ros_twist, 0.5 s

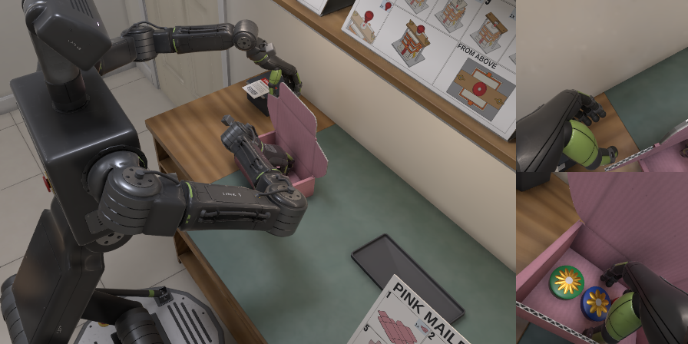R 480 21 818, -1 1 -100, 100 -7 -1, 81, tips 15 0 124, 23 98 125, 7 94 125, -10 39 62, -22 40 56. L 614 159 942, -13 -33 -93, -99 5 12, 50, tips 15 -15 124, 21 -79 125, 4 -79 125, -13 -80 122, -27 -82 109. Base. Camera -70 -857 1893, 35 60 -72, 86 -51 -1

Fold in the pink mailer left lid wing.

right_twist: {linear: {x: -0.004, y: -0.034, z: -0.034}, angular: {x: 0.00, y: 0.00, z: 0.02}}
right_gripper: {position: 0.066}
right_thumb: {thumb_x: -0.001, thumb_y: 0.017, thumb_z: 0.002}
right_index: {index_x: 0.000, index_y: -0.019, index_z: 0.006}
right_middle: {middle_x: 0.000, middle_y: -0.008, middle_z: 0.001}
right_ring: {ring_x: 0.000, ring_y: 0.001, ring_z: 0.003}
right_little: {little_x: 0.001, little_y: -0.002, little_z: 0.003}
left_twist: {linear: {x: -0.035, y: 0.004, z: -0.009}, angular: {x: 0.00, y: 0.00, z: 0.00}}
left_gripper: {position: 0.050}
left_thumb: {thumb_x: 0.000, thumb_y: 0.000, thumb_z: 0.000}
left_index: {index_x: 0.000, index_y: 0.000, index_z: 0.000}
left_middle: {middle_x: 0.000, middle_y: 0.000, middle_z: 0.000}
left_ring: {ring_x: 0.000, ring_y: 0.000, ring_z: 0.000}
left_little: {little_x: 0.000, little_y: 0.000, little_z: 0.000}
cmd_vel: {linear: {x: 0.000, y: 0.000}, angular: {z: 0.000}}
